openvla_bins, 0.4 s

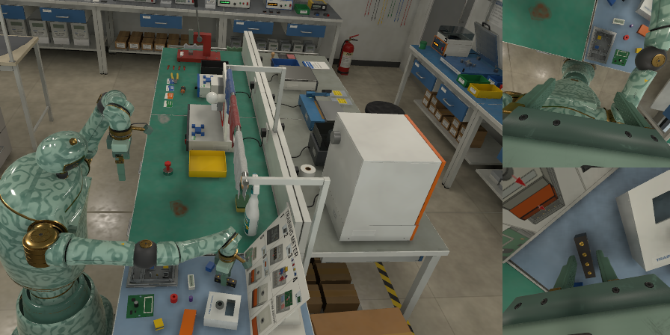R -96 420 1597, -8 80 59, -30 54 -79, 37. L -423 -4 1403, -10 81 58, 12 59 -80, 110. Base. Camera 2107, 9 -81 -58

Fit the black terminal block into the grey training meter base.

128 129 128 128 128 128 86 128 128 128 128 128 128 255 128 128 128
